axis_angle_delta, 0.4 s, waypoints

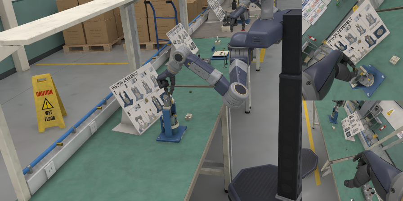R 342 -304 353, 0 0 -100, 50 87 0, 49, tips 15 3 125, 15 90 125, 6 44 74, -10 40 66, -22 39 60. L 338 496 231, 1 0 -100, -100 3 -1, 2, tips 15 -33 124, 16 -57 126, 7 -45 63, -10 -43 56, -22 -42 51. Base. Camera -644 1756 874, 61 -69 -39, -78 -61 -13

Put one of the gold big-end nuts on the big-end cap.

right position: 0.0 0.0 0.0; gripper: 4.9; thumb: 0.0 0.0 0.0; index: 0.0 0.0 0.0; middle: 0.0 0.0 0.0; ring: 0.0 -0.1 -0.1; little: 0.1 0.0 -0.1
left position: 0.0 -0.1 -0.8; gripper: 0.0; thumb: 0.1 -1.0 -0.3; index: 0.2 0.9 -0.4; middle: 0.0 0.0 0.0; ring: 0.0 0.1 0.0; little: 0.1 0.0 0.0
base: 0.0 0.0 0.0
